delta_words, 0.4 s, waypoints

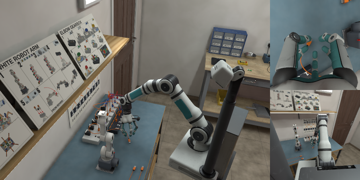R 14 1199 1305, 14 90 -42, -99 13 -5, 46, tips 0 -31 147, 29 -9 147, 18 25 147, -18 25 147, -29 -10 147. Base. Camera 1289, 3 53 85, 100 -5 0

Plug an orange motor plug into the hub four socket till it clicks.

R right 13 down 36 near 5 tipnear 1 cw 4 tipright 2 open 1i500500500m500500500r500500500l500500500 B500500500
